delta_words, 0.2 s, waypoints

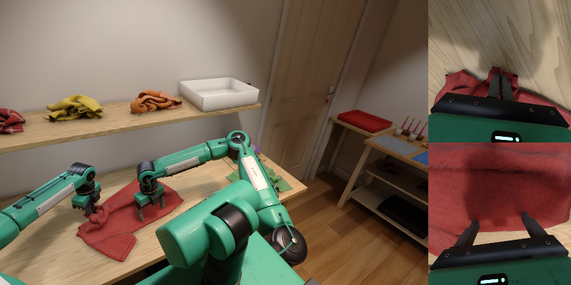R -218 733 640, 1 100 0, 69 -1 73, 90. L -472 742 632, -6 100 1, 14 0 99, 4. Base. Camera 757, 3 51 86, 100 -7 0

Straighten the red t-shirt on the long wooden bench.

R right 0 L down 2 tipaway 0 open 2 B500500500
